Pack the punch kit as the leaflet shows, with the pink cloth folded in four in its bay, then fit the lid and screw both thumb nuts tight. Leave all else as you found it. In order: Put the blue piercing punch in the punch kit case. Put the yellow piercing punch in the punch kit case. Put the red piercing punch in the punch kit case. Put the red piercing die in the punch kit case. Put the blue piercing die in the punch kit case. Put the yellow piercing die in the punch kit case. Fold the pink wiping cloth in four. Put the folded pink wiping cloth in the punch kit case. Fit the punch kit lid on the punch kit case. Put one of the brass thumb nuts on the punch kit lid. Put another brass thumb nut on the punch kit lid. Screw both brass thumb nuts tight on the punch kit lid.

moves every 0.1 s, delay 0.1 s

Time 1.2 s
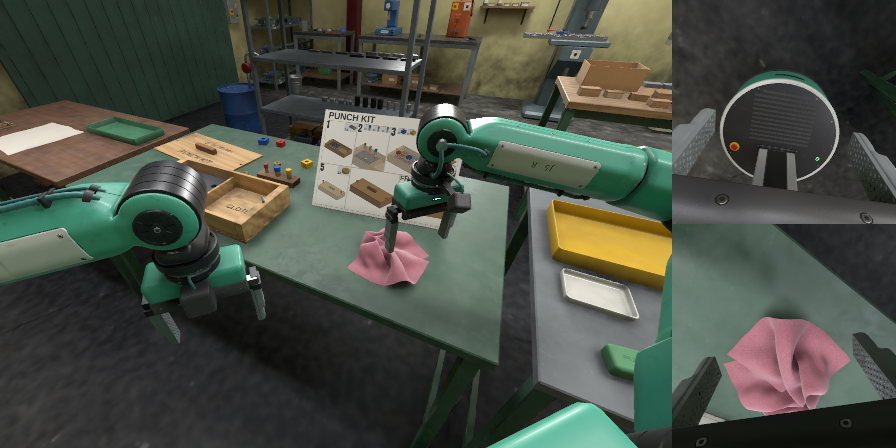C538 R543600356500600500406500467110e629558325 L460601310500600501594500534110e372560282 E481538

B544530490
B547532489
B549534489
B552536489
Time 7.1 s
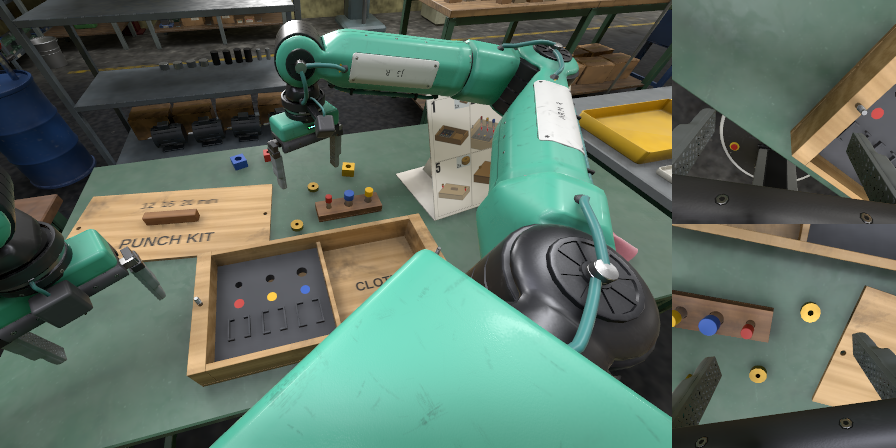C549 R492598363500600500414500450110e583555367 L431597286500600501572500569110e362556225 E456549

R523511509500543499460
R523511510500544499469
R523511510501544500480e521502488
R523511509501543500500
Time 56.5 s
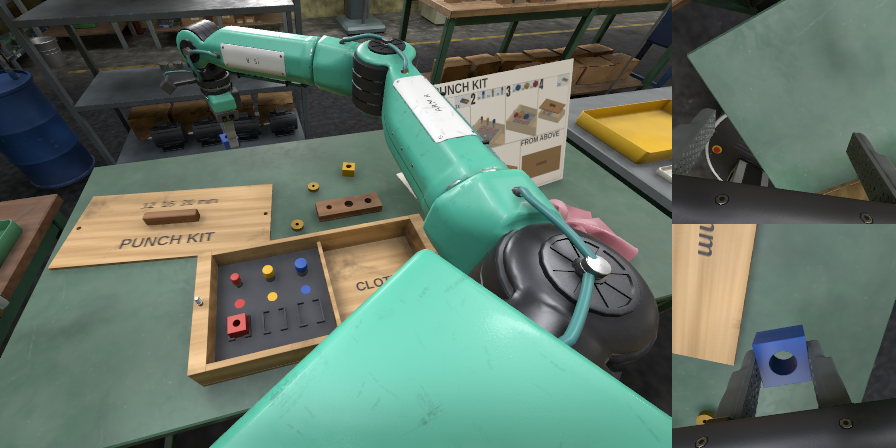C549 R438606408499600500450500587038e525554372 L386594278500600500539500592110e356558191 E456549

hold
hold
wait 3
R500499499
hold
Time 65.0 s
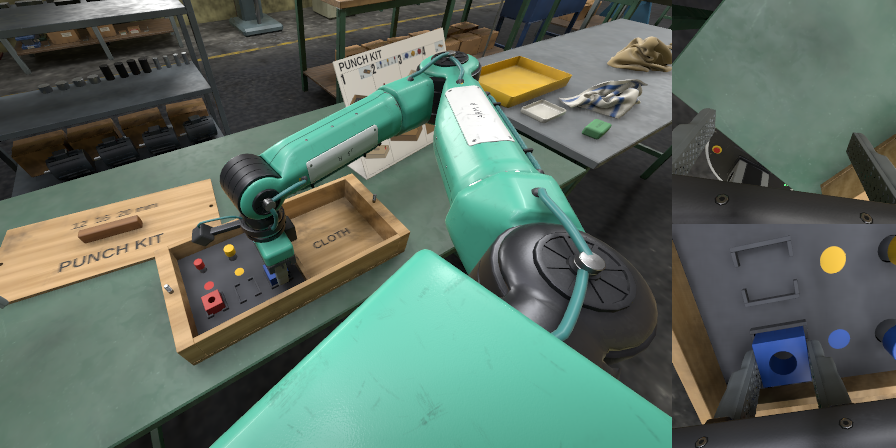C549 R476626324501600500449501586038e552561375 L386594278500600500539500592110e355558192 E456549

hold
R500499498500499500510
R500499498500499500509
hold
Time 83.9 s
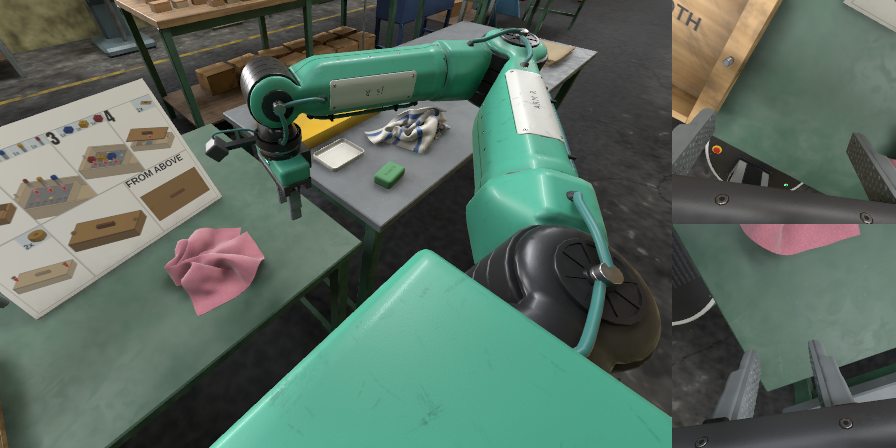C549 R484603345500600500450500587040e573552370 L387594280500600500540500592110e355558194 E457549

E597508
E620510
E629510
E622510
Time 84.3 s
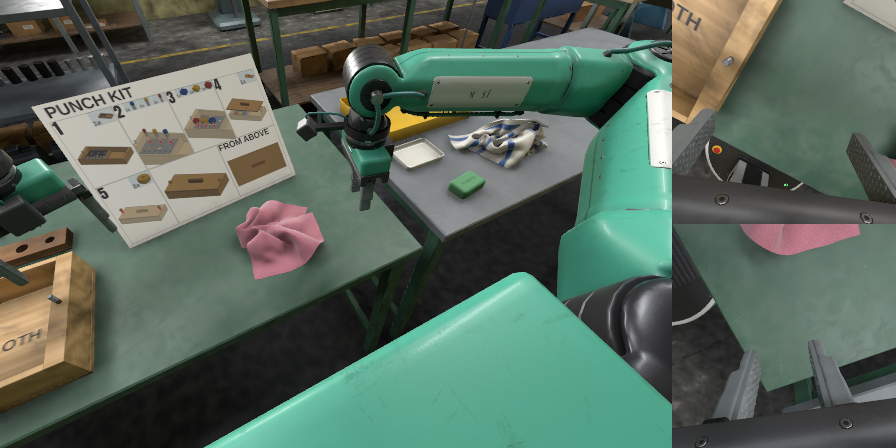C551 R532602343500600500489500599040e624551331 L417593322500600500574500568110e353557257 E481551

E598508
E563505
hold
hold
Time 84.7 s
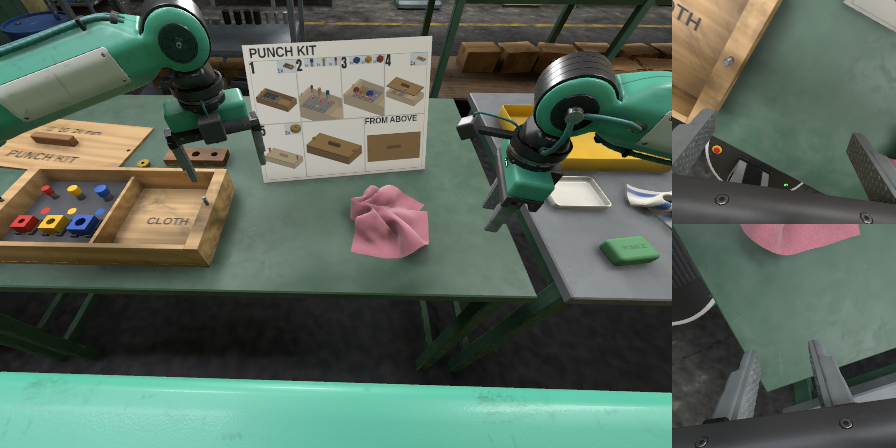C553 R574602323500600500529500596040e654550276 L461593349500600500594500533110e376557314 E504553

hold
hold
hold
hold
R496503506 L507502497500501500487
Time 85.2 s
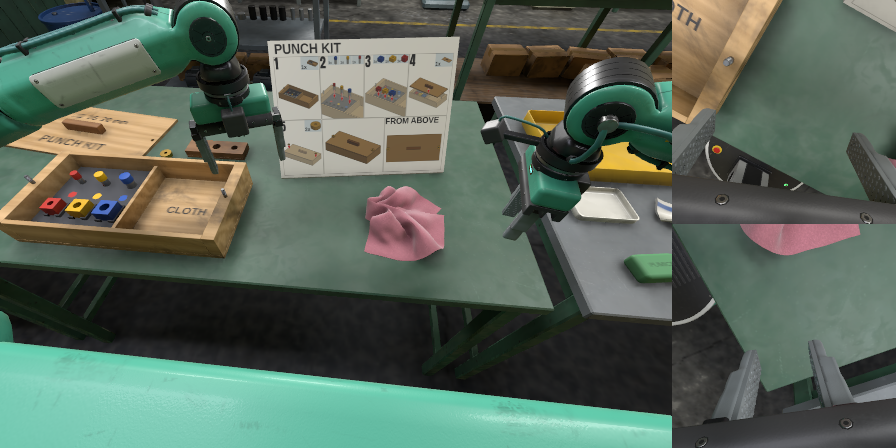C553 R577602322500600500531500595040e655550272 L464593350500600500595500531110e378557317 E506553

R490508514500501500500 L516505494500503500474
R483515526500502500500 L529510490500506500500
R477520536500502500500 L540514487500508500484
R474522540500502500500 L549517484500509500500
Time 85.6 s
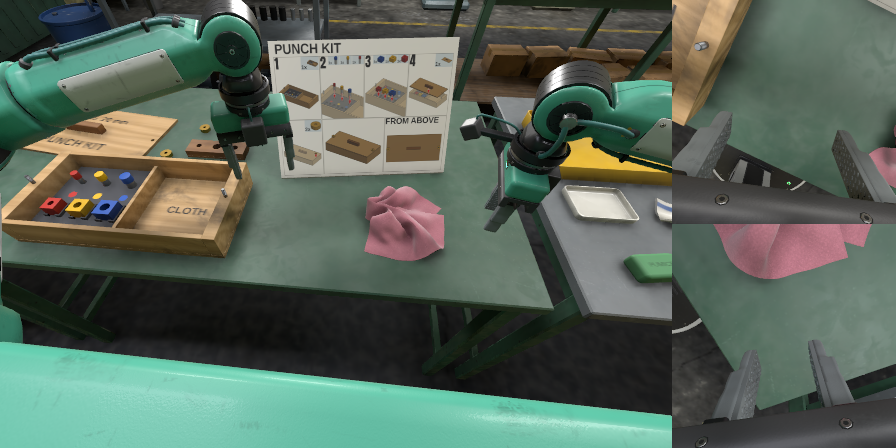C553 R570608333500600500533500594040e648552284 L476597347500600500597500523071e387559324 E506553

R475521538500502500500 L552519482500510500487
R481516529501502500500e478505527 L553519482500510500500e547507523
R487510518e485501517 L553518482500510499487e548506520
R494504508e493501508 L553518481501510499500
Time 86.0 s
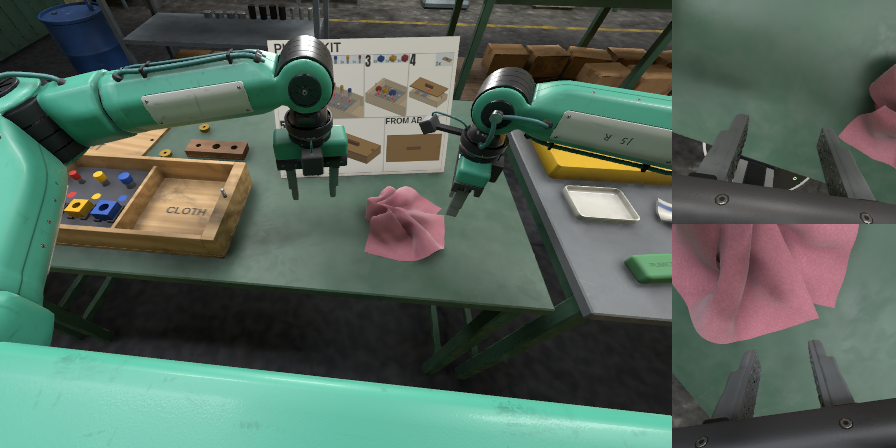C553 R562615346500600500536500593040e639554295 L499606339500600500600500508045e407562333 E506553

R498500502 L552518482500510499495
L550517483500510500500
L545515485500509500500
L533511489500507499500
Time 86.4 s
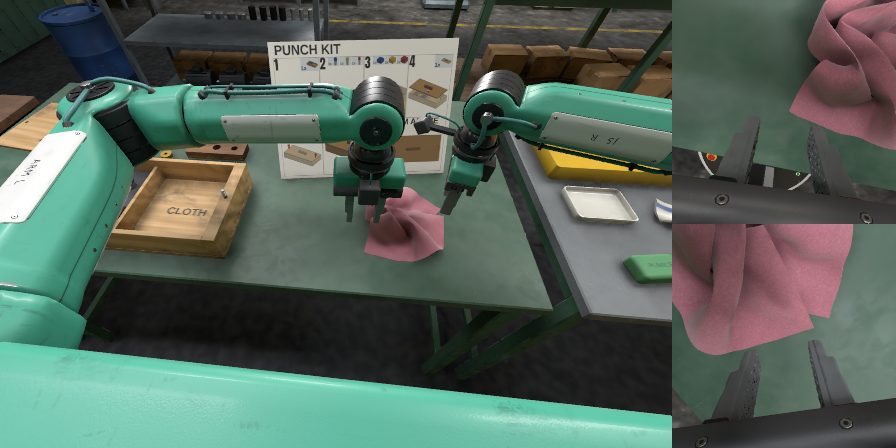C553 R561616347500600500536500593040e638555296 L521614332499600500600501493040e429566338 E506553

L520507493500504499500
L508503496
hold
hold
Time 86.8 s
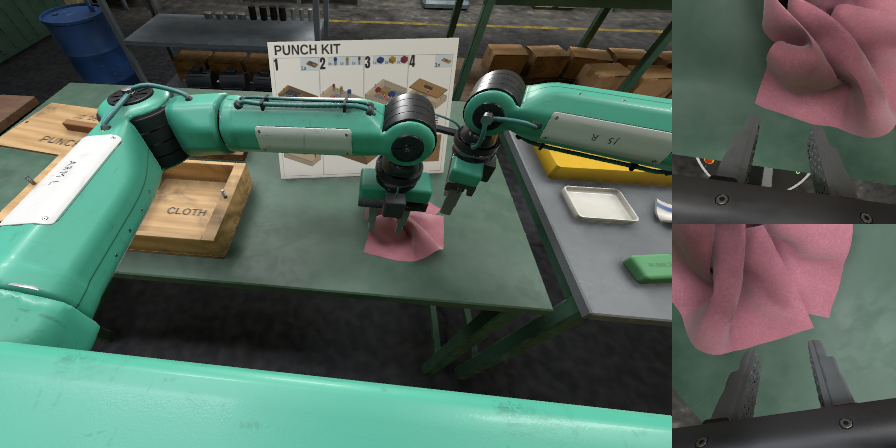C553 R561616347500600500536500593040e638555296 L527616330500600500599500490040e434568339 E506553

hold
R500508499500501500500 L499507499
R501518499 L498517499
R501527499499502500500 L498526499501499500500
R501531499 L498531499
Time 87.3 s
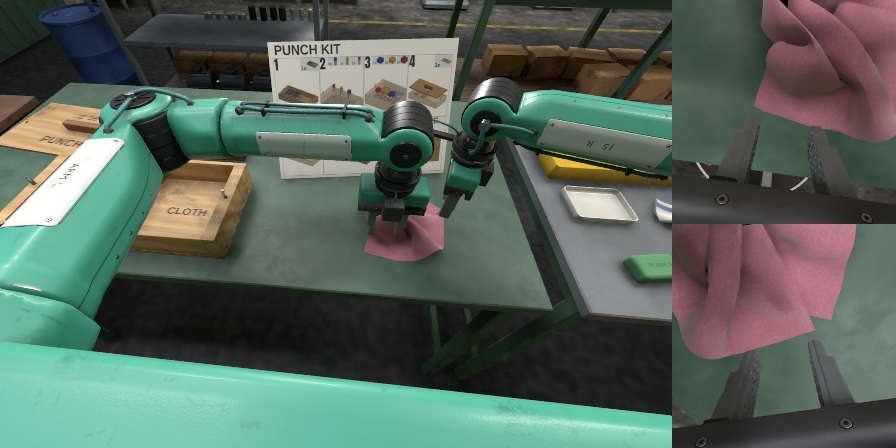C553 R561622347500600500537500593040e638558296 L526622330500600500600500490040e434572339 E506553

R500528498500501500500 L498528499
R499522499 L499522499
R499515499 L499515499e500507499
R499510499 L499510499e499503500
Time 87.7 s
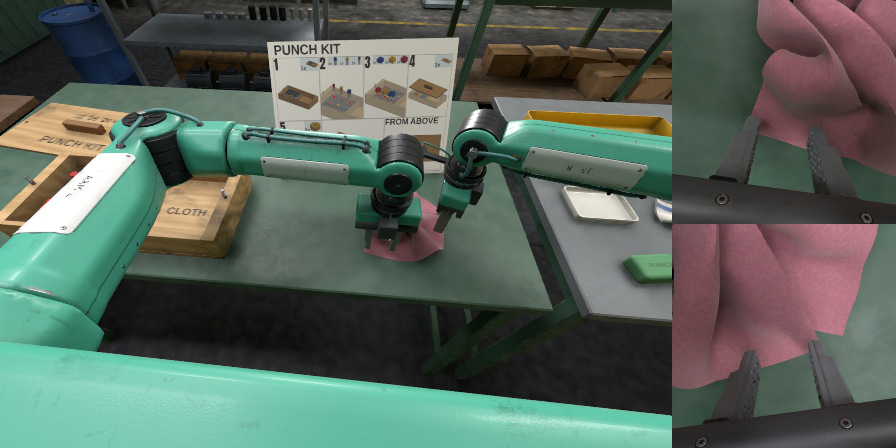C553 R562633346500600499538500592040e638564296 L526633330500600500600500491040e434577338 E506553

R499505499 L499504500
L499503499
R500503499499500500497
R500503499499500500490
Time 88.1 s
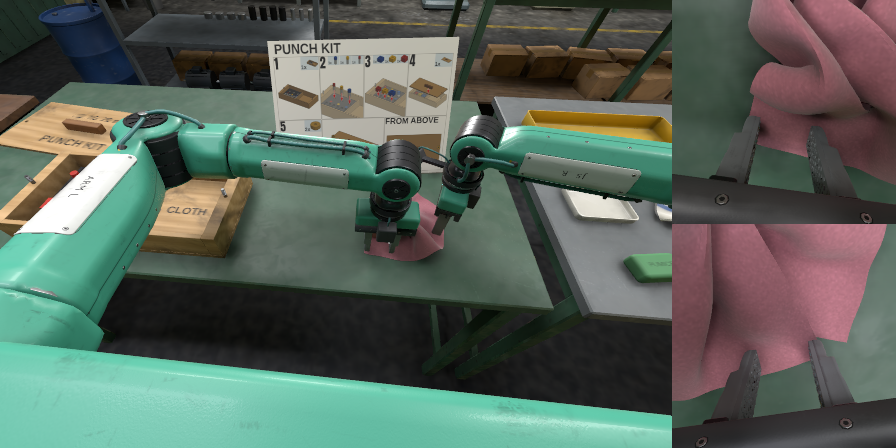C553 R562634347500600500538500592040e638564297 L526634331500600501600500491040e434577338 E506553

R500503499499500500505
R499503498499500500509
hold
R500503499
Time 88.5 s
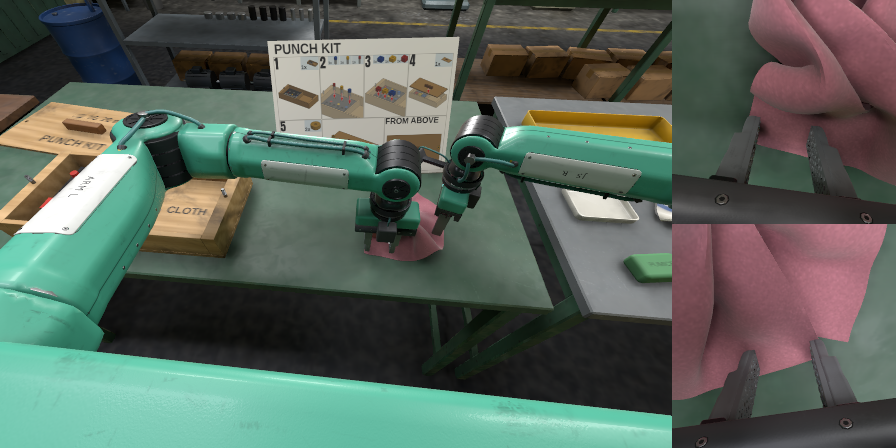C553 R562634347500600500539500592042e638564297 L526634331500600501600500491040e434577338 E506553

hold
hold
R500502498499500500490 L499502499500500500490
R500502498499500500490 L499501499500500500490
R499502498499500500490 L499501499500500500490
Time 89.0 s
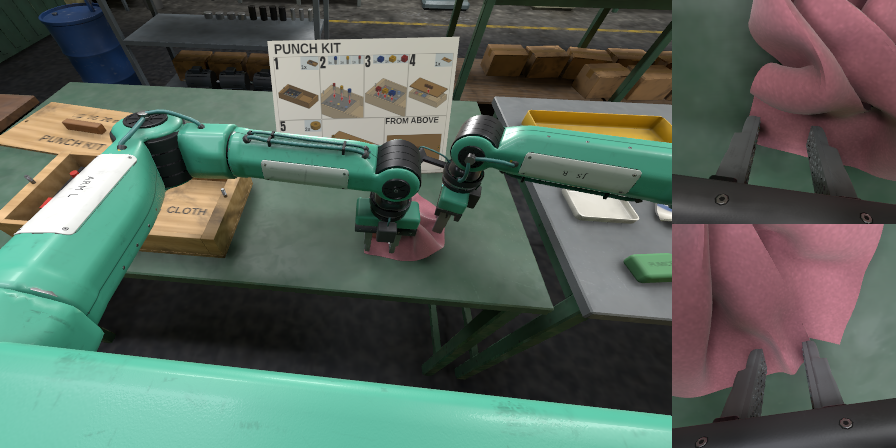C553 R562634347500600500539500592030e638564297 L526634331501600500600499491030e433577338 E506553

R500502498499500500490 L499501499500500500490
R500502498499500500490 L499501499500500500490
R500502499499500500490 L499501499500500501490
R499502499500500499491 L499501500500500501494
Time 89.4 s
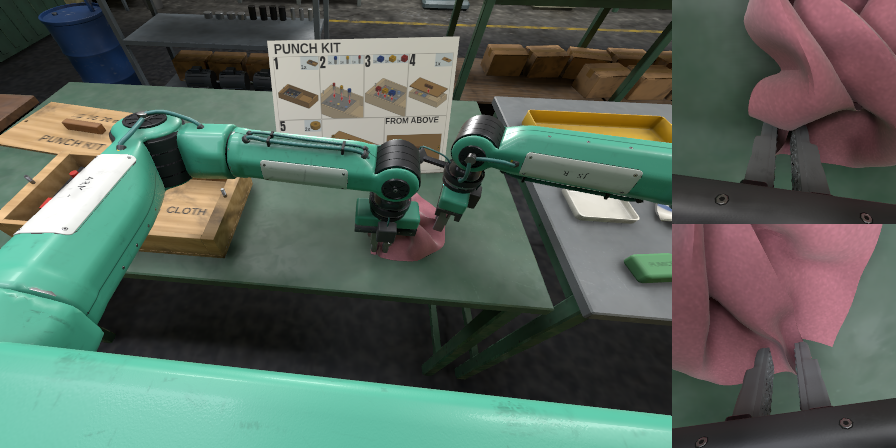C553 R562634347499600500539500592010e638564296 L526634330501600500600499491011e434576338 E506553

R499502498500500499495e497498503 L499501500500500500495
R499502498499499500495
R500502499 L499501499
hold
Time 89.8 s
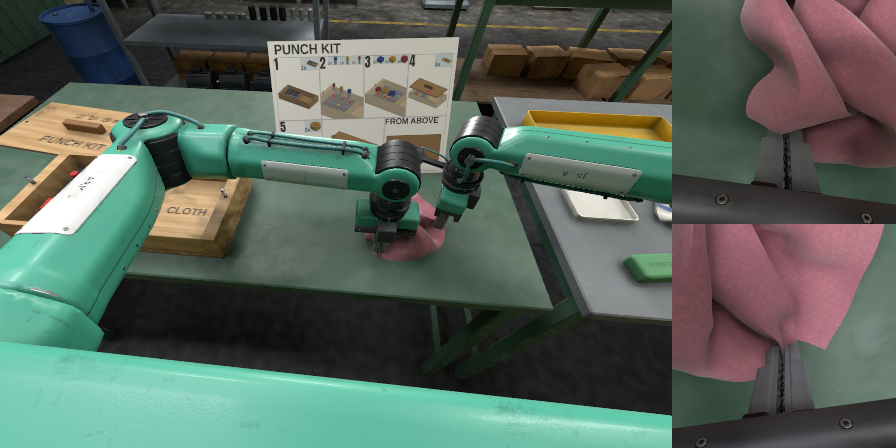C553 R562634347500600500538500593003e638563297 L526634331500600500600500491003e434577338 E506553

R500501499 L499500499
R500498499 L499497499
R499494498500502500500 L499493499
R498484496500505500500 L497484498500499500500
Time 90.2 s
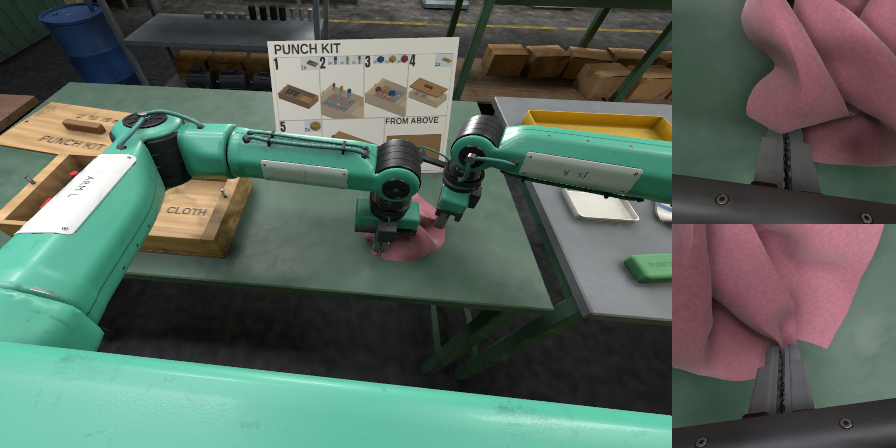C553 R562633346499600500539501592003e638563296 L526633330500600500600500491003e433576338 E506553

R498474493500509499500 L495474497
R497465490500516499500 L493465496500498500500
R496459487500522500500 L490459495500497500500
R495455484500527500500e502478496 L488455494500497500500
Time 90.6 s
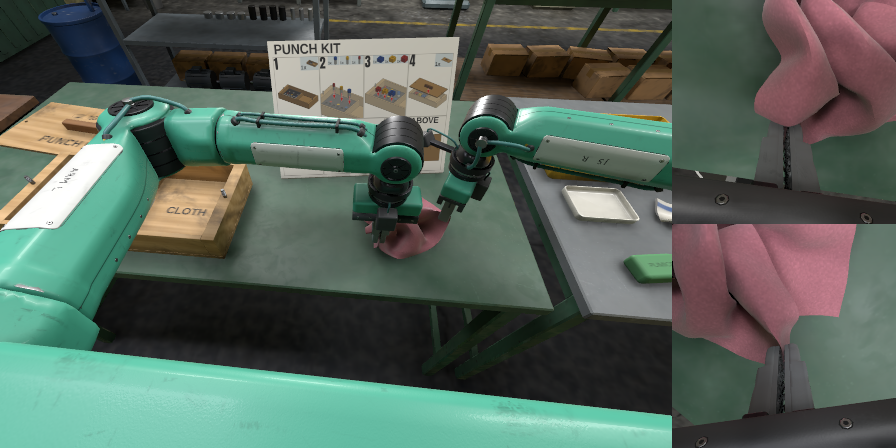C553 R561619342500600500559500581003e640557294 L523619329500600500600500494003e431569338 E506553

R495453482499530499500 L488453494500497500500
R495453482499530499500 L487453494500496500500
R495453482500530500500 L487453494500496500500
R495453482500531500500 L487453494500496501500e491469498
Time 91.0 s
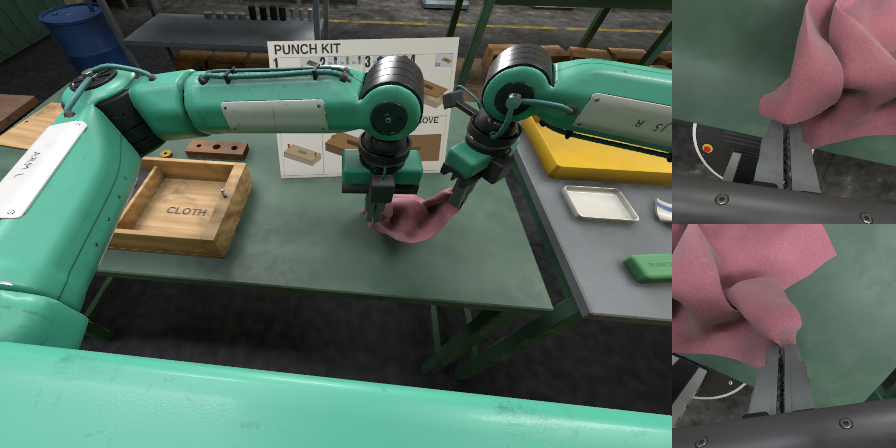C553 R559599335500600500589500546003e641547292 L518598327501600501600499499003e427559338 E506553

R495453482499530500500e498474495 L487453493500497501500e489455495
R494455482499527499500 L487454493500497500500e488458493
R494456481499525499500 L487455493500497500500e488460491
R494459481500521500500 L486459493499497500500e487462489
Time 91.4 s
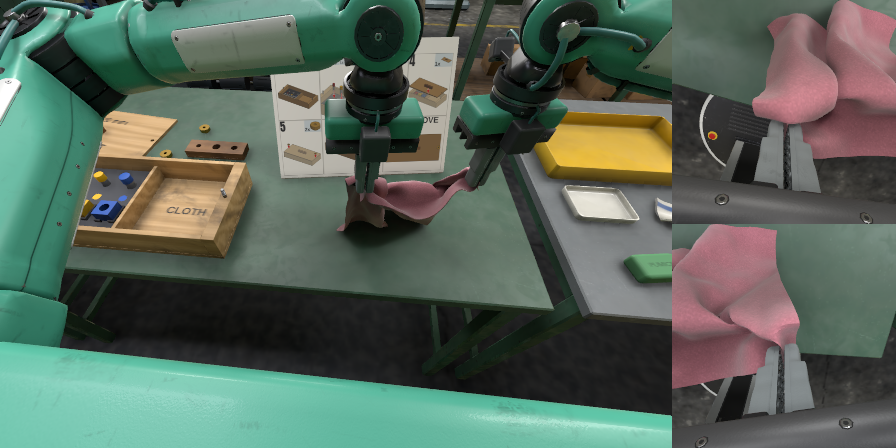C553 R557579327500600500600500506003e640535289 L513578324500600501600500504003e422540335 E506553

R495460481500517500500 L487460494e488468489
R495462481499514499500 L487462493500498500500e489473489
R495464482499513499500 L486464493e487469486
R495468483500511500500 L487468494500499500500e489474487
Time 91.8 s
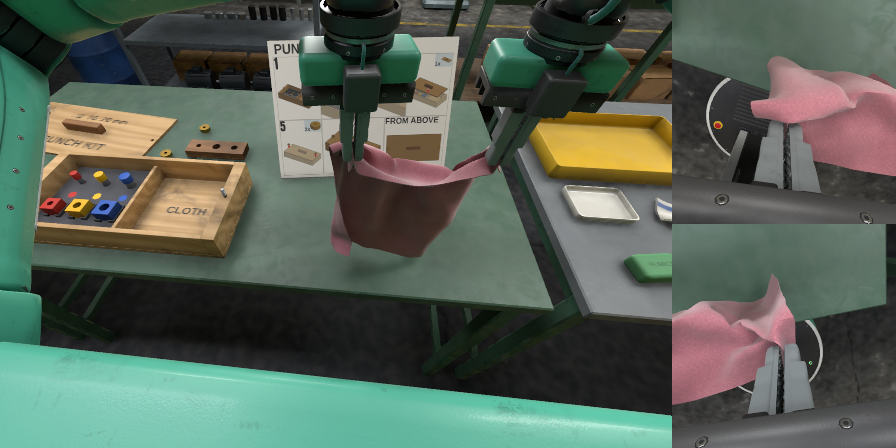C553 R555562319500600500598500482003e639525286 L507562321500600501600500507003e416525330 E506553

R495473485500509500500 L490472494500499500500e493483491
R496480489500506500500 L493480496
R497487493500504500500 L495488498
R499494497 L497494499
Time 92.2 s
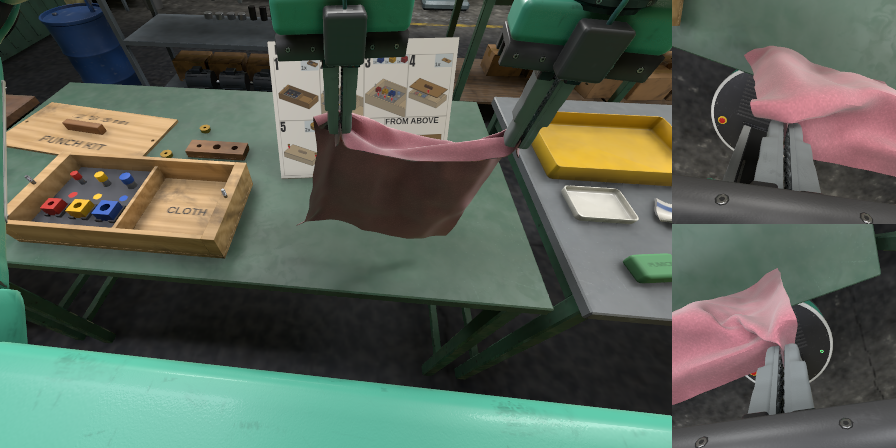C553 R554554315500600501596501472003e638520284 L504553320501600501600499508003e414520327 E506553

hold
hold
hold
L499500498
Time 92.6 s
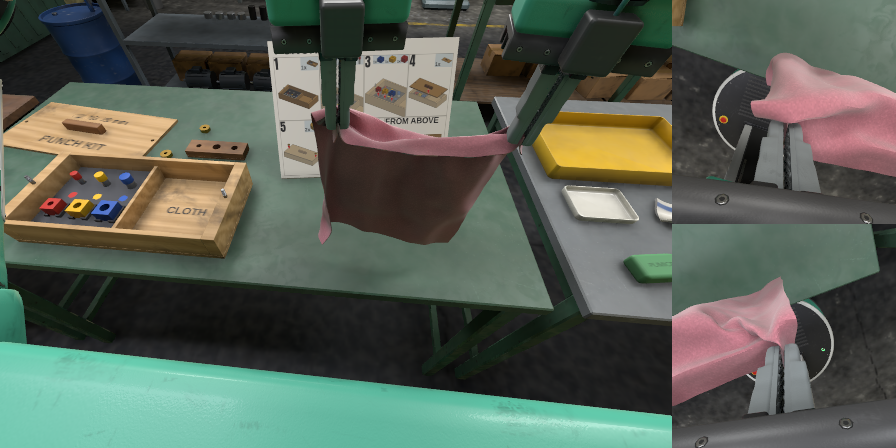C553 R554553315500600500596500472003e638520284 L504552320500600501600500508003e414520327 E506553

hold
L499499499500499500500
hold
L499499499500500500500
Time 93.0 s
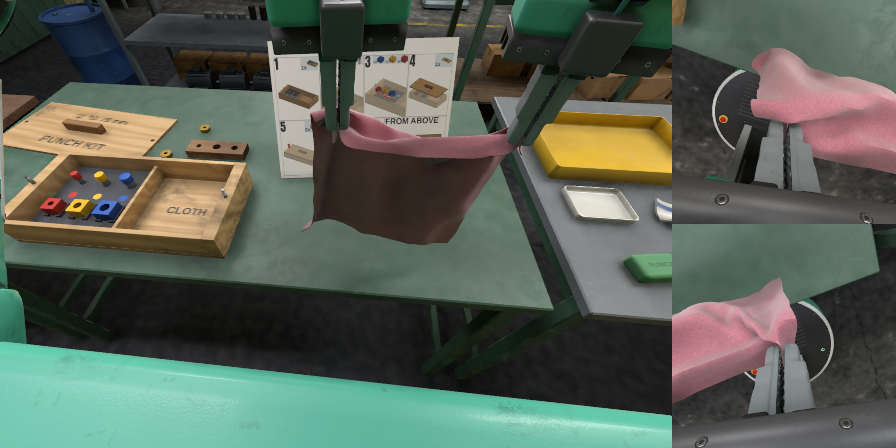C553 R554553315500600500596500472003e638520284 L504552320500600500600500509003e414520327 E506553

hold
hold
L500500499
hold
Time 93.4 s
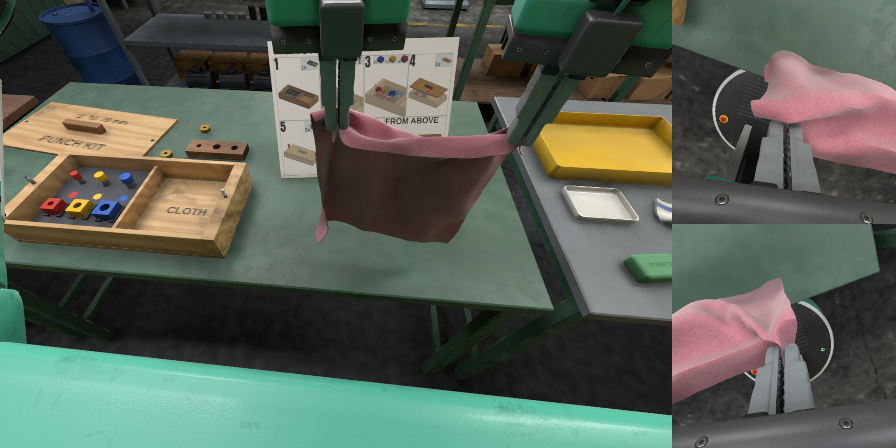C553 R554553315500600500596500472003e638520284 L504552320500600500600500509003e414520327 E506553

hold
hold
hold
hold
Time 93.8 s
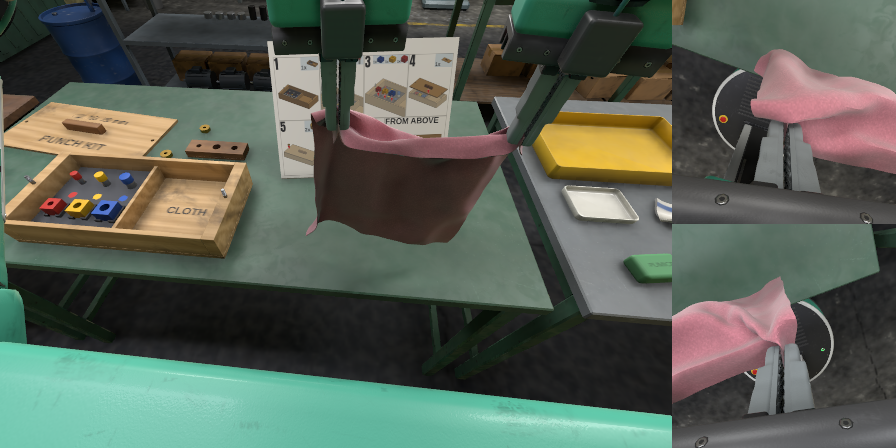C553 R554553315500600500596500472003e638520284 L504552320500600500600500509003e414520327 E506553

R499504499 L499504498
R499510499 L499510498
R499518500 L499519500
R499524502 L500526502
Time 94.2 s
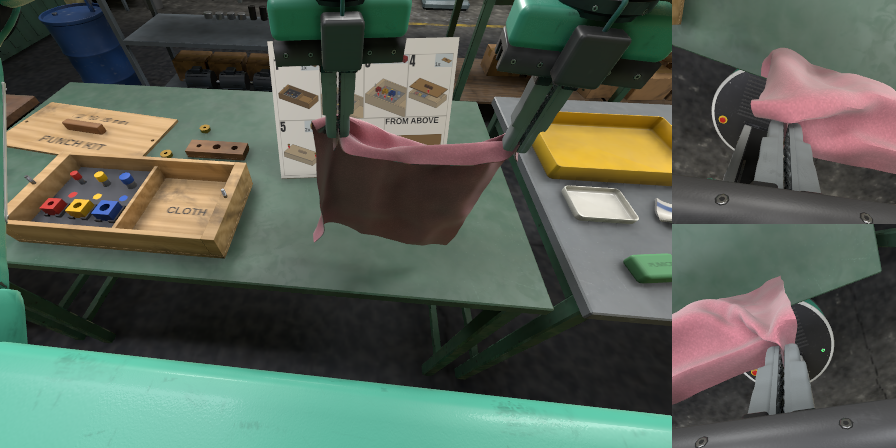C553 R553558315500600500596500472003e639522284 L504557320500600501600500509003e413522328 E506553

R500527507 L501528507
R501527513 L501527513
R501526518 L501526518
R501524521 L501524521
